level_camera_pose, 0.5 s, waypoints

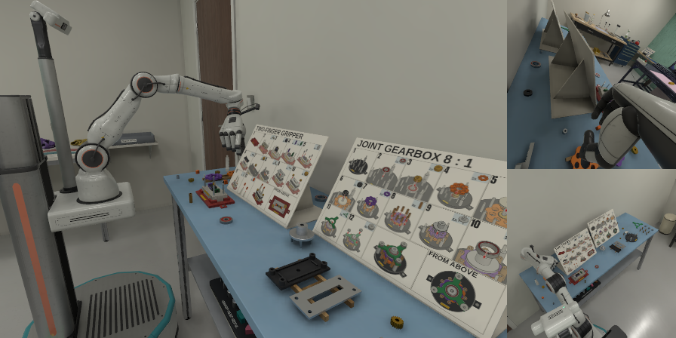R -57 269 1226, 15 99 -3, -15 -1 -99, 15, tips 24 40 155, 24 93 157, 9 61 106, -14 57 94, -30 56 84. Base. Camera 387, 0 26 96, 100 1 0
R486567557515599497485499401015t500500500i500500500m500500500r500500500l500500500 B500500500

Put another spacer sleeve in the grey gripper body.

R495581560516598494467500406015t500501500m500500499
